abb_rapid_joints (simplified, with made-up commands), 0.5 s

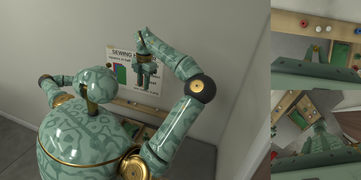R joints 146 14 -87 89 -88 130 -137, 315 -18 1354, 0 0 -100, -13 -99 0, 30. L joints 104 88 -107 124 93 -84 77, 413 425 1001, 33 9 -94, 23 -97 -1, 19. Torso joints 358. Base. Camera -196 -446 1749, 62 58 -53, 68 -73 1
T_ROB_R: MoveAbsJ [145.6,13.9,-87.5,88.7,-87.9,129.7,-137.3], v10, fine, tool0;
T_ROB_R: g_MoveTo 30.2;
T_ROB_L: MoveAbsJ [104.2,87.9,-106.8,124.1,93.2,-84.0,77.5], v10, fine, tool0;
T_ROB_L: g_MoveTo 19.4;
Set_torso [358.4];
Set_base [0.0,0.0,0.0];

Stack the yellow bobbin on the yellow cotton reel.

T_ROB_R: MoveAbsJ [145.6,13.9,-87.5,88.6,-88.0,129.7,-137.4], v10, fine, tool0;
T_ROB_L: MoveAbsJ [107.5,69.7,-113.8,128.1,89.8,-84.1,96.5], v300, fine, tool0;
T_ROB_L: g_MoveTo 16.0;
